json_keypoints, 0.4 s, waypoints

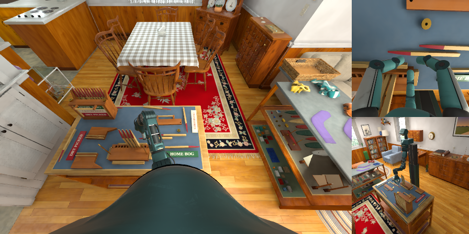R 497 200 945, -1 -4 -100, -44 -90 4, 32, tips 0 -25 153, 21 12 153, -21 12 153. Base. Camera 104 1 1679, 59 1 -81, 1 -100 0
{"arm": {"points": [498.5, 204.4, 1065.2, 508.8, 223.4, 944.3, 485.7, 176.6, 946.3], "thumb": [0.0, -24.5, 152.8], "index": [20.9, 12.1, 152.7], "middle": [-21.4, 12.3, 152.5]}, "base": [0.0, 0.0, 0.000]}

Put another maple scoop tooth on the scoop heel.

{"arm": {"points": [509.0, 222.4, 1035.1, 515.8, 245.0, 914.6, 490.2, 199.1, 916.0], "thumb": [0.0, -24.5, 152.4], "index": [21.1, 12.9, 152.0], "middle": [-21.6, 12.1, 152.5]}}
